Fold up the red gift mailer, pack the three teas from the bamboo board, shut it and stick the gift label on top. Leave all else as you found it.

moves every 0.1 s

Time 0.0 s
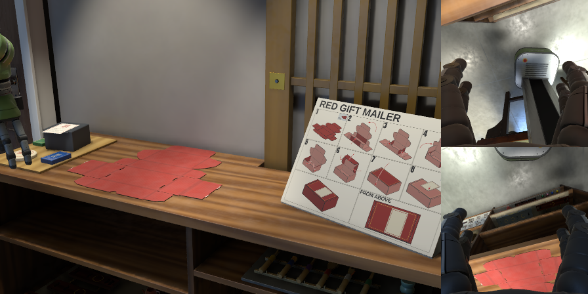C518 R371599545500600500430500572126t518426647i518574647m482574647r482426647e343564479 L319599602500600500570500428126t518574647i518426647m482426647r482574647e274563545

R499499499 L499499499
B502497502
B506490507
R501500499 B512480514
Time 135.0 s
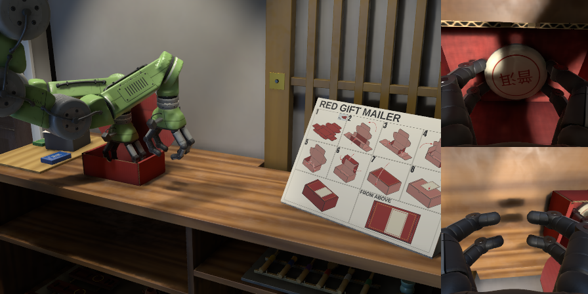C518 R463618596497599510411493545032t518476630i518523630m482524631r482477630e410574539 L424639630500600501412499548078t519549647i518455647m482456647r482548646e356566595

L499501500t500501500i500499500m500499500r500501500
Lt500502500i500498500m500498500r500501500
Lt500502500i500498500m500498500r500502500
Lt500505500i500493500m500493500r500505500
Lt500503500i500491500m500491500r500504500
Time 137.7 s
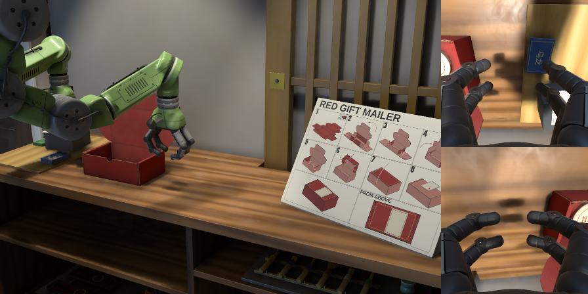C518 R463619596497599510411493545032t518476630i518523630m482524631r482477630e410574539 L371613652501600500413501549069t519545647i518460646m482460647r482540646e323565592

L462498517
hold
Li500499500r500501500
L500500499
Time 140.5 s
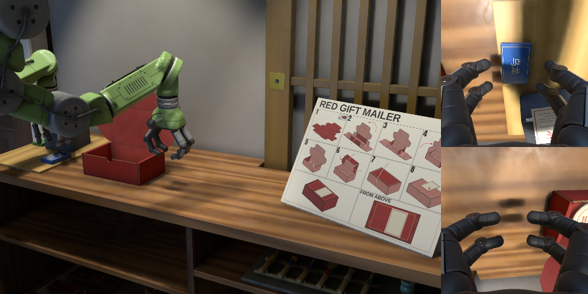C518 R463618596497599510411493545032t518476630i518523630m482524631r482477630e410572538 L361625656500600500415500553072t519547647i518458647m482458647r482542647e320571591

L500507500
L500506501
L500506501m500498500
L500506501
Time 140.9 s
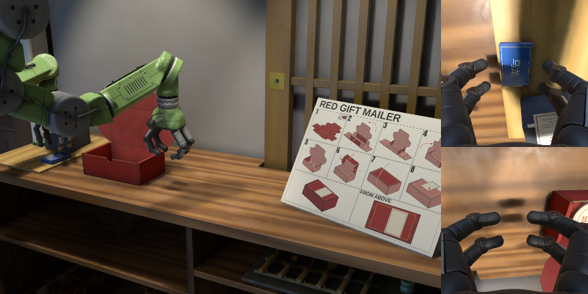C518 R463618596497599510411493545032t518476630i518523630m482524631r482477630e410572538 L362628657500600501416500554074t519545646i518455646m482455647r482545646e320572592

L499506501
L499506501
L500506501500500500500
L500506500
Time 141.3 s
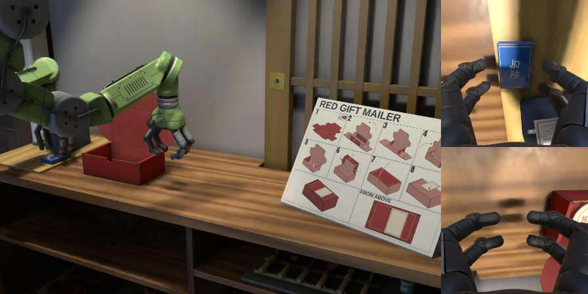C518 R463618596497599510411493545032t518476630i518523630m482524631r482477630e410572538 L362631658500600500416500554074t519545646i518455646m482455647r482545646e321573592

L500508500
L500510501
L500513500
L499514499
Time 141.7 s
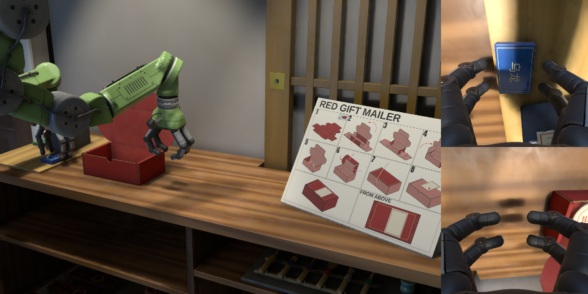C518 R463618596497599510411493545032t518476630i518523630m482524631r482477630e410572538 L362635658500600500416500554074t519545646i518455646m482455647r482545646e321574593

L499509499
hold
hold
Lt500497500i500503500m500503500r500497500
Lt500491500i500509500m500508500r500491500
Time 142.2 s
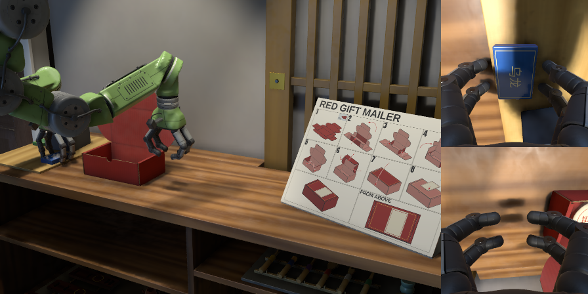C518 R463618596497599510411493545032t518476630i518523630m482524631r482477630e410572538 L362638658500600500416500554073t519545646i518455646m482455647r482545646e321575592

Lt500488500i500512500m500512500r500488500
Lt500488500i500512500m500512500r500488500
Lt500493500i500507500m500507500r500493500
Li500506499m500506499r500494499
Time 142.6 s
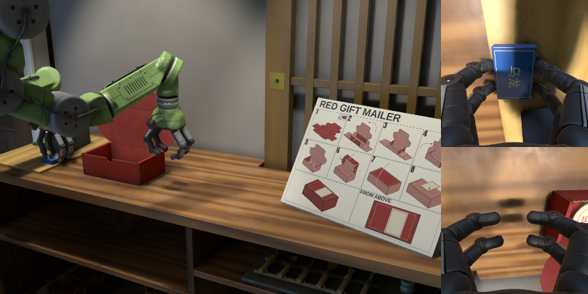C518 R463618596497599510411493545032t518476630i518523630m482524631r482477630e410572538 L362638658500600500416500554052t519533647i518465647m482466647r482534647e321575592

Lt500492498i500514497m500513497r500487497
Lt500487497i500522495m500520495r500480495
Li500521495
Li500520495
Lt500487497m500518496
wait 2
L499486499
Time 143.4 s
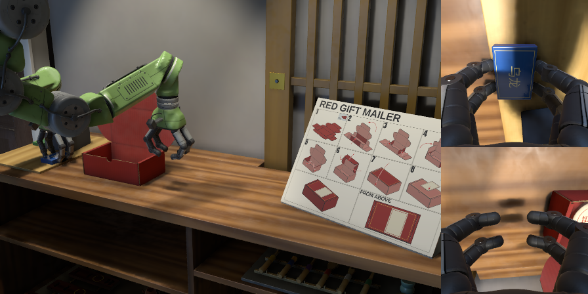C518 R463618596497599510411493545032t518476630i518523630m482524631r482477630e410572538 L362638658500600500416500554049t519533646i518467646m482467646r482533646e321575592

L499472497
L498461495
L498458493
L505458492
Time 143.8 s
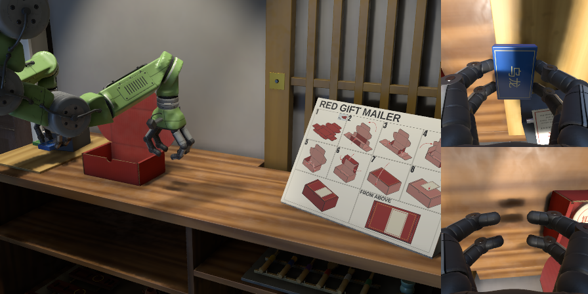C518 R463618596497599510411493545032t518476630i518523630m482524631r482477630e410572538 L362623656500600501416499554049t519533646i518467646m482467646r482533646e320570591

L516464491499499500500
L532479486
L546493480499499500500
L552500476500498500500
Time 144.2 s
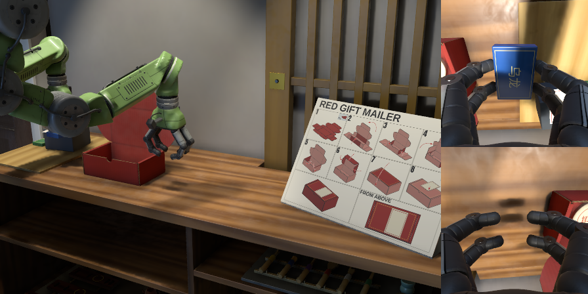C518 R463618596497600510411493545032t518476630i518523630m482524631r482477630e410572538 L374614651500600500415500553049t519533646i518467646m482467646r482533646e325564592

L554502475500498500500
L554502474
L554502475500499499500
L553502475500498499500
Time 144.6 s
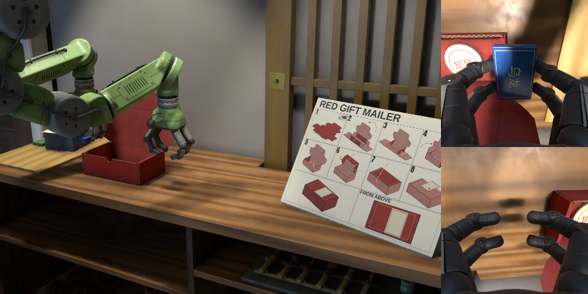C518 R463618596497600510411493545032t518476630i518523630m482524631r482477630e409572538 L398615640499600501414499551049t519533646i518467646m482467646r482533646e337561594

L553502475
L554502476500498498500
L550502477
L531500485
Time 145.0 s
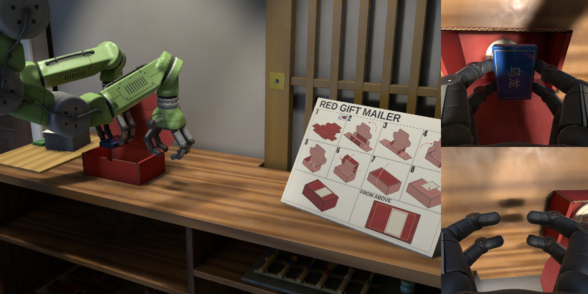C518 R463619596497599510411493545032t518476630i518523630m482524631r482477630e409572538 L421616630499600500412499548049t519533646i518467646m482467646r482533646e353557594

hold
L499499500
hold
L498503500
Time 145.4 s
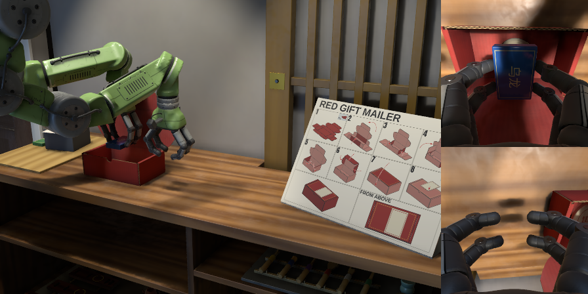C518 R463618596497599510411493545032t518476630i518523630m482524631r482477630e409572538 L424616629500600500412500548049t519533646i518467646m482467646r482533646e354556594

L500518501
L501533502
L501538502
L500534502
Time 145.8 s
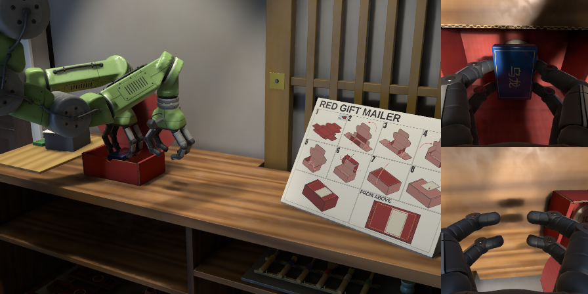C518 R463619596497599510411493545032t518476630i518523630m482524631r482477630e409572538 L424628629500600500412500548049t519533646i518467646m482467646r482533646e355560595

L499525501
L498515501t500490498i500515497m500513497r500485497
L498507500t500497499i500505499m500505499r500495499
Lt500501500i500499500m500499500r500501500
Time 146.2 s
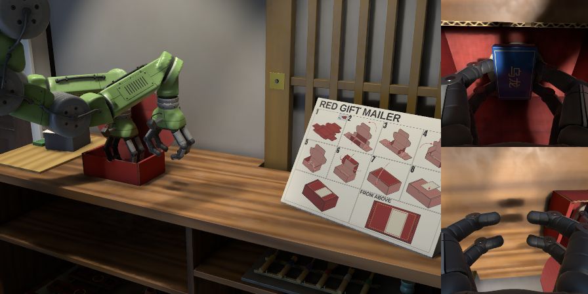C518 R463618596497599510411493545032t518476630i518523630m482524631r482477630e409572538 L424636630500600500412500548050t519533646i518466646m482467646r482533646e356563595

Lt500501500i500499500m500499500r500501500
Lt500502500i500498500m500498500r500502500
Lt500502500i500498500m500498500r500502500
Lt500506500i500494500m500494500r500506500
Li500493500m500492500
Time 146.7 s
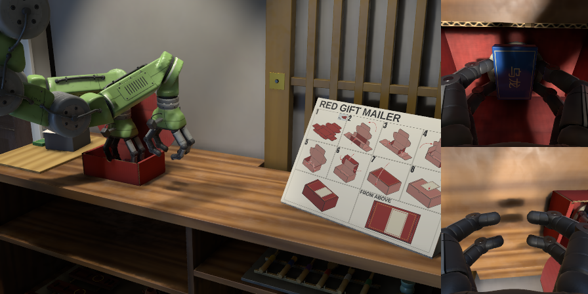C518 R463619596497599510411493545032t518476630i518523630m482524631r482477630e410572538 L424636630500600500412500548057t519537646i518464646m482464646r482537646e355563595

Li500492500
Li500497500m500498500
hold
Li500501500
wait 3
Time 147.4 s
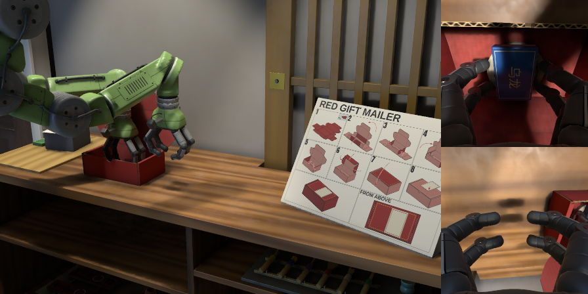C518 R463619596497599510411493545032t518476630i518523630m482524631r482477630e409572538 L424636630500600500412500548066t519540646i518458646m482459646r482541646e355563595

L497479497e498497498
L496458494t500503500i500498500m500498500r500503500e495492496
Re501503501 L492451495t500509500i500493500m500492500r500508500
L485457498t500514500i500487500m500487500r500513500
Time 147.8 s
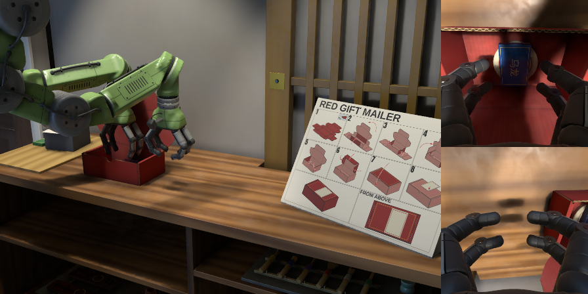C518 R463618596497599510411493545032t518476630i518523630m482524631r482477630e409572538 L423622628501600501412500548072t519544646i518456646m482456646r482544646e353561594

L468472508t500516500i500483500m500483500r500517500
L451485519t500518500i500482500m500482500r500518500
L439494524i500486500m500486500r500515500
L436497526t500509500
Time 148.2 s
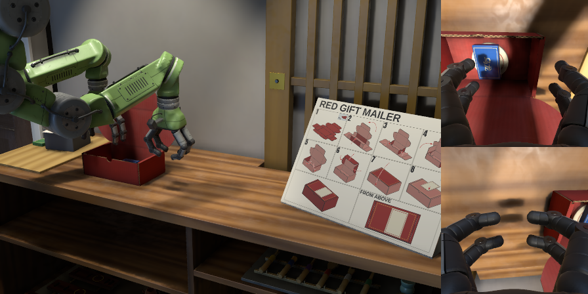C518 R463619596497599510411493545032t518476630i518523630m482524631r482477630e410573538 L405614635501600501412501548114t519565647i518436647m482436647r482565647e340561592

L435498527
L437498527500501502500t500501500m500499500
L443498528500505502500
L450499531500509501500
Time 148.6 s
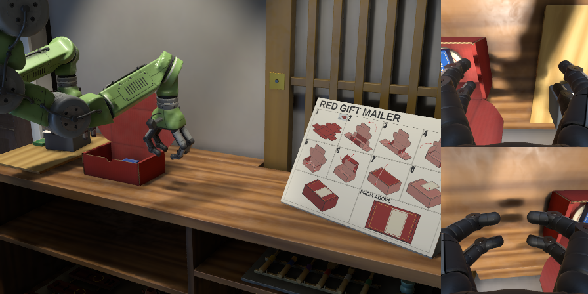C518 R463618596497599510411493545032t518476630i518523630m482524631r482477630e410573538 L379613646501600500414501551120t519569647i518432646m482432647r482568646e326564591

L458499534500515501500
L466499536500521501500
L473499538501526501500
L477499539501528501500
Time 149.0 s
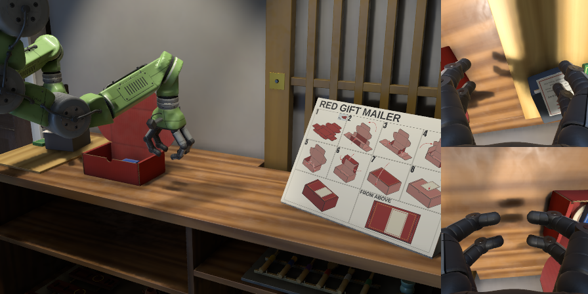C518 R463618596497599510411493545032t518476630i518523630m482524631r482477630e410573538 L364613662501600500432501574120t519568647i518432646m482432647r482569646e324565598

L478499539501529501500
L478498539501529501500
L478498539501529501500
Re501499501 L479499539501529500500e500502531
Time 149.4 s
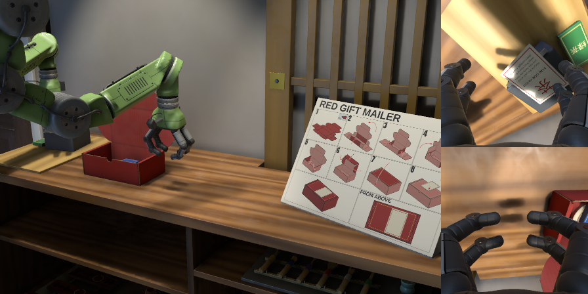C518 R463618596497599510411493545032t518476630i518523630m482524631r482477630e410573538 L355613679500600499469500595120t519568647i518432646m482432647r482568646e324565610

L479499539501529500500
L479498539501529500500
L479497540501529500500
L478499539501529500500
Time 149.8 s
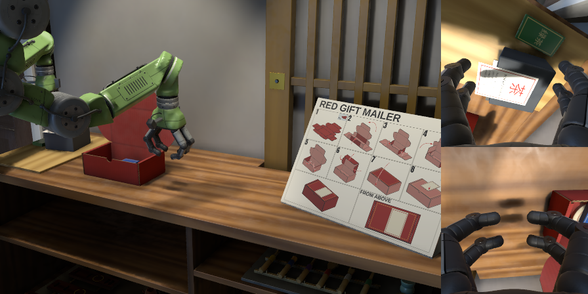C518 R463618596497599510411493545032t518476630i518523630m482524631r482477630e410573538 L346613696500600499512501599120t519568647i518432646m482432647r482568646e324563624

L478499539502529500500
L480498536502527500500
L487498522502517500500
L495498507501507500500
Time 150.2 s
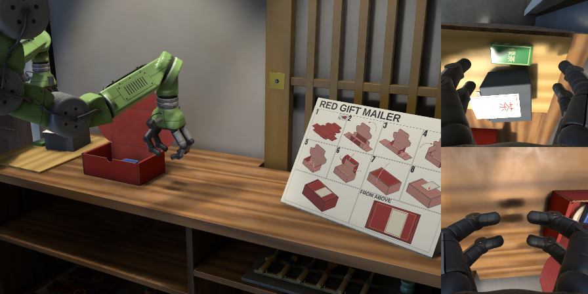C518 R463618596497599510411493545032t518476630i518523630m482524631r482477630e409573538 L339613710500600499546500589120t519568647i518432646m482432647r482568646e322558635

hold
hold
hold
hold
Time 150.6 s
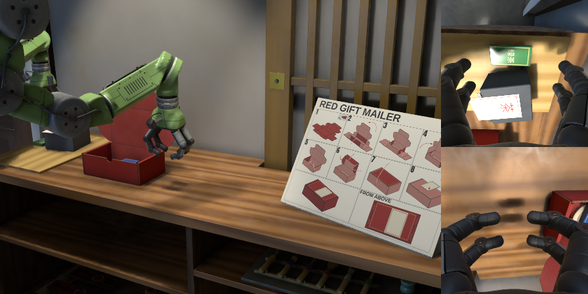C518 R463618596497599510411493545032t518476630i518523630m482524631r482477630e409573538 L339612710500600500547500588120t519568647i518432646m482432647r482568646e322558635

L500500499
hold
hold
L500499498
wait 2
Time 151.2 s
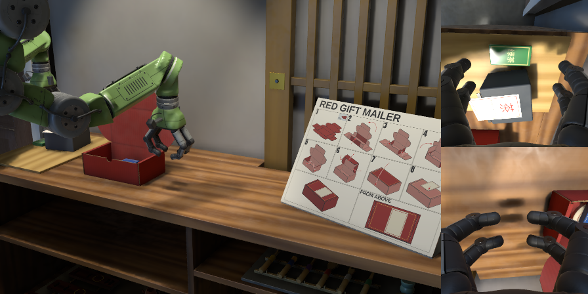C518 R463618596497599510411493545032t518476630i518523630m482524631r482477630e409573538 L339613710500600500547500588120t519568647i518432646m482432647r482568646e322558635

L497516497
L495533495500501500500
L496539494500502500500
L499534496
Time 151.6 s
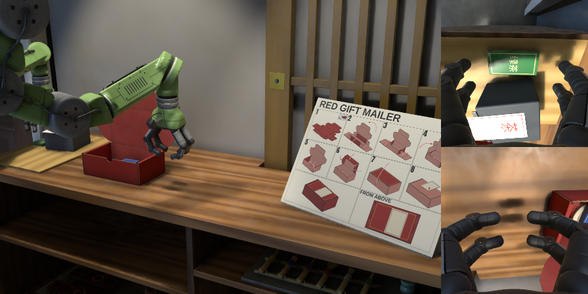C518 R463618596497599510411493545032t518476630i518523630m482524631r482477630e410573538 L338626709500600499549501587120t519568647i518432646m482432647r482568646e321563634

L501529497
L501524498
L501519498
L500515498
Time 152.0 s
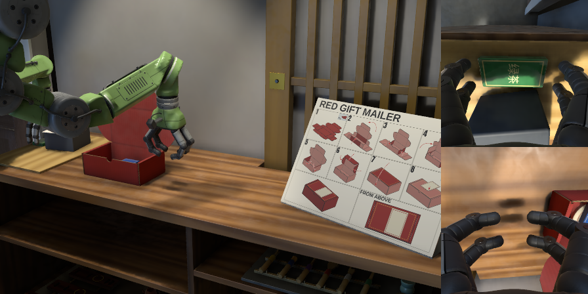C518 R463618596497599510411493545032t518476630i518523630m482524631r482477630e409573538 L338636709500600500549501587120t519568647i518432646m482432647r482568646e321565634

L500509499501500500500
hold
hold
Lt500496500i500503500m500503500r500497500
Lt500491500i500509500m500508500r500491500
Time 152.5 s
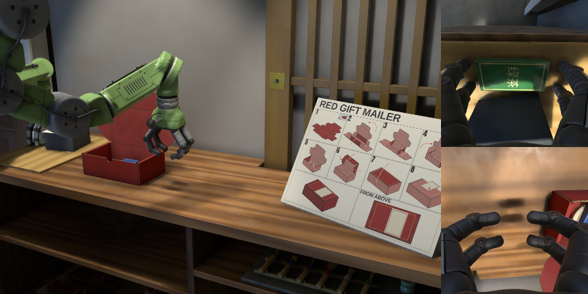C518 R463618596497599510411493545032t518476630i518523630m482524631r482477630e409573538 L338638709500600500549500587118t519567647i518433647m482433647r482568647e321566634

Lt500488500i500512500m500512500r500488500
Lt500491500i500512500m500512500r500488500
Lt500494500i500505500m500510500r500490500
Lt500502500i500501500m500501500r500499500
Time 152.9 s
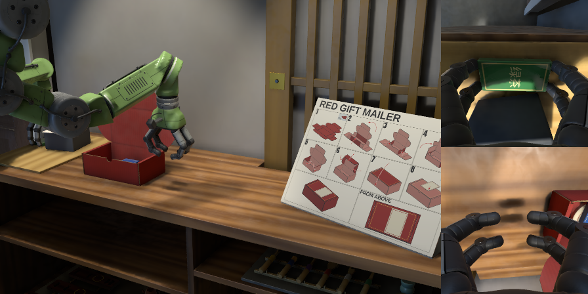C518 R463618596497599510411493545032t518476630i518523630m482524631r482477630e409573538 L338638709500600500549500587097t519557647i518443646m482444646r482556646e321566633

Lt500501501i500510501m500508501r500491501
L499499498t500494502i500519501m500517501r500482501
Lt500489501i500524500m500523500r500476500
Lt500489501i500522500r500475500
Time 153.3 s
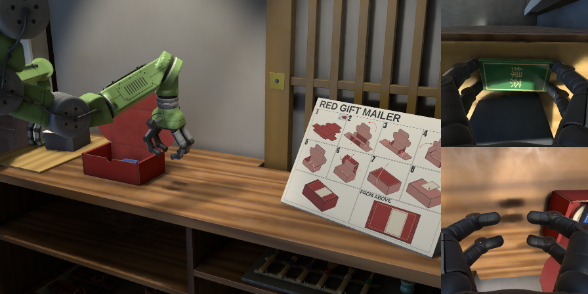C518 R463618596497599510411493545032t518476630i518523630m482524631r482477630e409573538 L338638709500600500549500587095t519557647i518447647m482446647r482557646e321566633

Li500521500
hold
Lm500520500
L500497499
L499486499
L499472499
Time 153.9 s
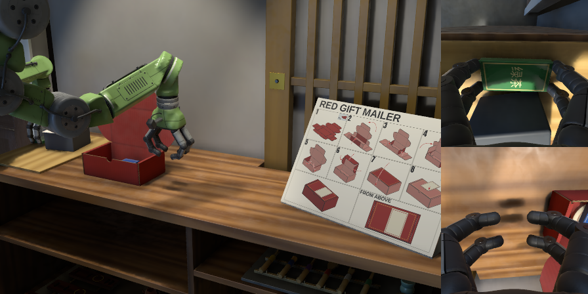C518 R463618596497600510411493545032t518476630i518523630m482524631r482477630e409573538 L338634709500600500549500587095t519557647i518447647m482446647r482557646e321566633

L498461500
L498456499500499500500
L501457494500496500500
L505463487499491500500
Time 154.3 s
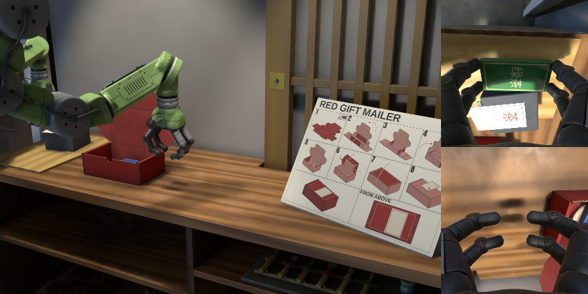C518 R463618596497600510411493545032t518476630i518523630m482524631r482477630e409573538 L338617707500600501545499589095t519557647i518447647m482446647r482557646e321563632

L512477476499483500500
L518490467499476500500
L521498461499472500500
L522500460499471500500
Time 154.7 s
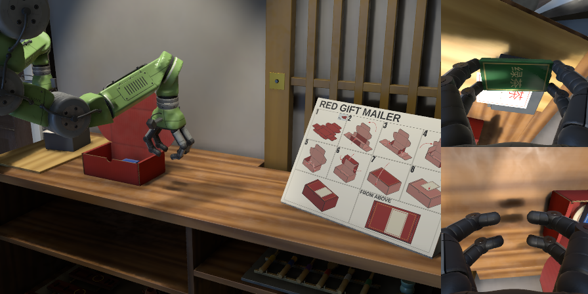C518 R463618596497600509411493545032t518476630i518523630m482524631r482477630e410573538 L346613694500600501511499599095t519557647i518447647m482446647r482557646e323564622

L522500460499471500500
L521500461499471500500
L521501461499471499500
L521501461499471499500e502503474
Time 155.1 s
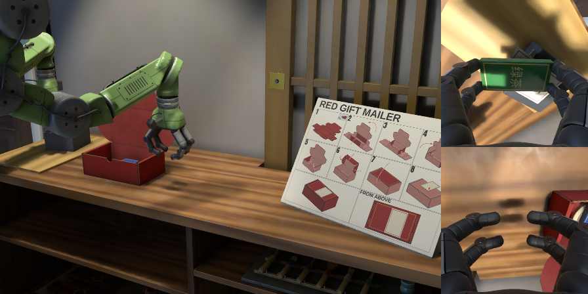C518 R463618596497600510411493545032t518476630i518523630m482524631r482477630e410573538 L355613677500600502469498595095t519557647i518447647m482446647r482557646e324566609

L522500460499471499500e501503477
Re500500500 L522500460499470500500e501499476
L521501460499470500500
L522501461499472499500
